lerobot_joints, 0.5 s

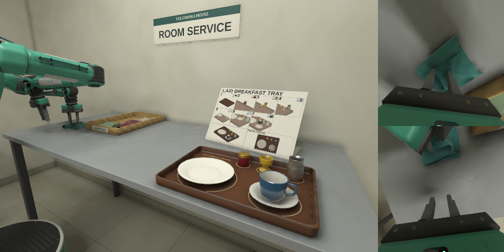R joints 80 5 -100 118 -112 89 -65, 363 80 86, 14 0 -99, -1 -100 0, 30. L joints 66 29 -86 103 -112 88 118, 520 74 27, -1 0 -100, 69 -72 -1, 30. Torso joints 664. Base. Camera -174 -1210 335, 83 49 -25, 51 -86 0
{"right_j1.pos": 79.6, "right_j2.pos": 5.0, "right_j3.pos": -100.0, "right_j4.pos": 117.8, "right_j5.pos": -111.9, "right_j6.pos": 88.6, "right_j7.pos": -65.0, "right_grip.pos": 27, "left_j1.pos": 66.1, "left_j2.pos": 28.6, "left_j3.pos": -85.7, "left_j4.pos": 103.4, "left_j5.pos": -111.9, "left_j6.pos": 87.9, "left_j7.pos": 118.4, "left_grip.pos": 27, "t1.pos": 663.9, "forward.pos": 0.0, "left.pos": 0.0, "turn_left.pos": 0.0}

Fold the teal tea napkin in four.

{"right_j1.pos": 79.7, "right_j2.pos": 5.0, "right_j3.pos": -100.0, "right_j4.pos": 117.8, "right_j5.pos": -111.9, "right_j6.pos": 88.6, "right_j7.pos": -65.0, "right_grip.pos": 27, "left_j1.pos": 65.2, "left_j2.pos": 28.4, "left_j3.pos": -86.2, "left_j4.pos": 102.6, "left_j5.pos": -112.8, "left_j6.pos": 87.0, "left_j7.pos": 118.0, "left_grip.pos": 26, "t1.pos": 664.0, "forward.pos": 0.0, "left.pos": 0.1, "turn_left.pos": 0.0}
